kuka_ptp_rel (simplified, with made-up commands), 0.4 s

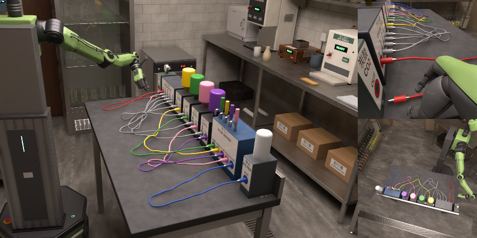R joints 33 45 39 -108 169, 327 -660 60, -9 -50 -86, -96 27 -5, 17, tips 15 24 124, 15 70 125, 7 43 74, -10 40 66. Torso joints 778. Base. Camera -1800 -502 845, 89 -16 -42, -16 -99 4

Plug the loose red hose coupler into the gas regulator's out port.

PTP_REL {A1 -2.91, A2 0.83, A3 3.10, A4 0.80, A5 -1.28}
